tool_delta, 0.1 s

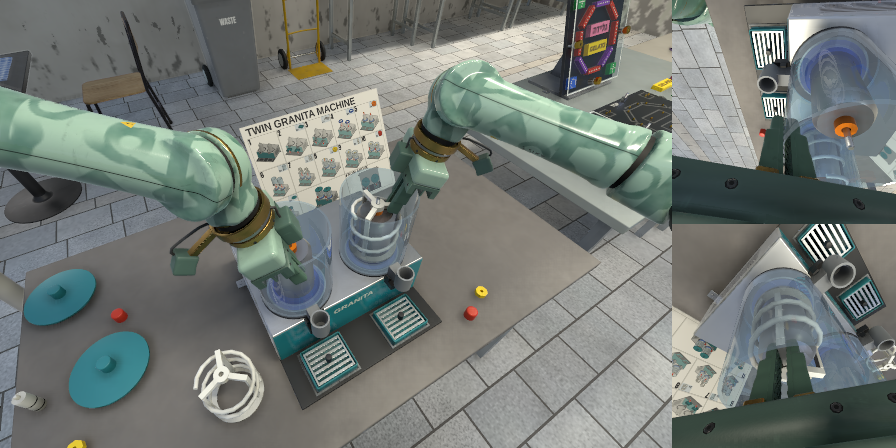R 104 397 399, -30 95 0, 0 1 -100, 8. L -57 388 249, 34 94 7, -26 2 96, 4. Base. Head 0 49. Camera 657, 0 75 66, 100 0 0

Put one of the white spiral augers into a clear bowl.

R501498501500500500517 L507502511502500499496 B500500500 E500500
